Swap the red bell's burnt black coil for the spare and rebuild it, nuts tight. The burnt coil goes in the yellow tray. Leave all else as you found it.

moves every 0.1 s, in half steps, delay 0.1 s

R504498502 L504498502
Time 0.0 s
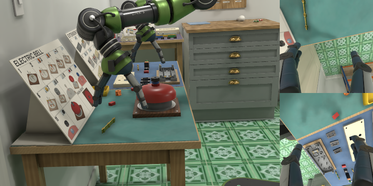C517 R503576622500600500406500535126t500425646i512574647m488574647e570495633 L481577478500600500594500465126t500575645i512426647m488426647e545503513

R503500503500498503500 L501496507500504500500
R498502507498492507500 L498494515501508501500
R494504511497484514500 L493492528501516504500
R489506518494476520500 L490490542503524506500
R488506522493470525500 L486486556504532507500
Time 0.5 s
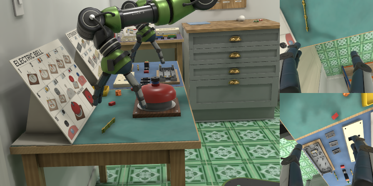C517 R503577623497600499405498532126t500425646i512574647m488574647e571496633 L480576479500600501592501462126t500575645i512426647m488426647e545504514

R488506525493464528500 L488484563504536507500
R489504526493462528500 L489482567504538507500
R492502527496460528500 L493482569504538507500
R496498528497458527500 L496480569504540507500
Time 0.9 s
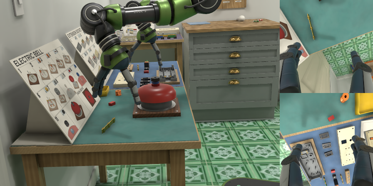C517 R500578626485599494402487517126t500425646i512574647m488574647e577501635 L478574487496600503585504447126t500575645i512426647m488426647e549508519

R500498527499456525500 L499480569504540507500
R506496527500456524500 L503476568503540506500
R510494529502456523500 L507476570503540506500
R514490530503456521500 L510474570501540504500
